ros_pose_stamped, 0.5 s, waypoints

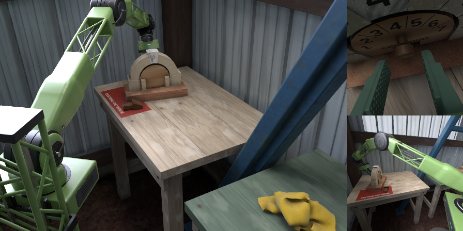R 1000 -82 136, -53 -26 -81, -45 89 0, 42. Base. Camera -675 -625 815, 84 22 -49, 23 -97 -4
pose: {position: {x: 0.9996, y: -0.0822, z: 0.1358}, orientation: {x: 0.221, y: -0.925, z: 0.071, w: 0.302}}
gripper: {position: 0.0424}
base: {forward: 0.0000, left: 0.0000, turn_left: 0.000}

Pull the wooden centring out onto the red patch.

pose: {position: {x: 0.9813, y: -0.0917, z: 0.1058}, orientation: {x: 0.221, y: -0.925, z: 0.071, w: 0.301}}
gripper: {position: 0.0363}
base: {forward: 0.0000, left: 0.0002, turn_left: 0.000}
